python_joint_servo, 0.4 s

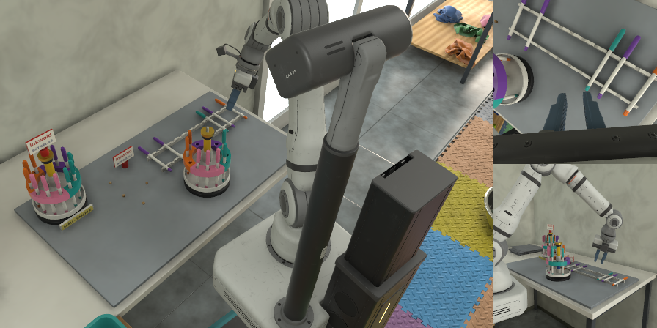R joints 27 26 106 25 60 -85, 522 -147 131, 4 39 -92, 69 -68 -26, 22. Torso joints 402. Base. Camera -361 610 1033, 51 -49 -70, -64 -76 6
arm.servo_j([0.477, 0.455, 1.845, 0.436, 1.045, -1.488])
arm.gripper.move(0.022)
torso.move(0.402)
base.move(0.000, 0.000, 0.000)

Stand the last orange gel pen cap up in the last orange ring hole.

arm.servo_j([0.389, 0.611, 1.611, 0.185, 1.100, -1.050])
